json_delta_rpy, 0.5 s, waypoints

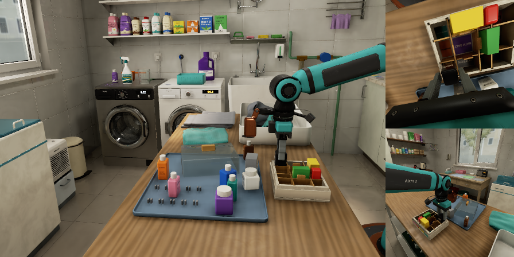R 541 140 901, 0 0 -100, -13 99 0, 42. Base. Camera 541 1150 1293, 28 -91 -29, -96 -29 -3

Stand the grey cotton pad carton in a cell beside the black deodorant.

{"arm": {"position": {"x": 10.4, "y": 4.2, "z": 46.2}, "rotation": {"roll": 0.0, "pitch": 0.1, "yaw": 12.0}, "grip": 0.42}, "base": {"forward": 0.1, "left": 0.2, "turn_left": 0.0}}
